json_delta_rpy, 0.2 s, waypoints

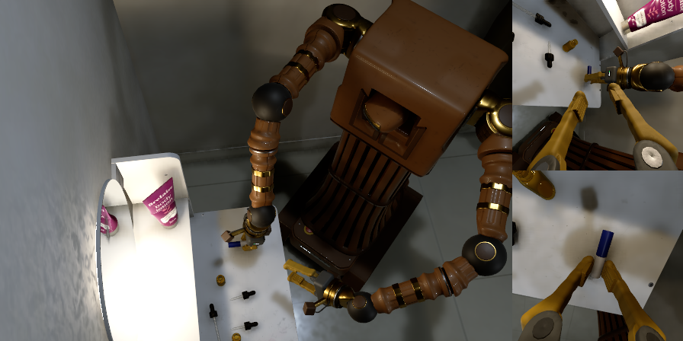R 554 -143 33, 15 -10 -98, -70 -71 -3, 14. L 578 24 166, 4 -90 -44, -16 -44 88, 36. Camera 919 124 1475, -35 -24 -90, -61 80 2

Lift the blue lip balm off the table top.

{"right": {"position": {"x": -5.8, "y": 28.8, "z": 37.6}, "rotation": {"roll": 5.1, "pitch": -3.8, "yaw": 8.2}, "grip": 0.00}, "left": {"position": {"x": 6.3, "y": -13.8, "z": -12.5}, "rotation": {"roll": 0.0, "pitch": 0.0, "yaw": 0.1}}}
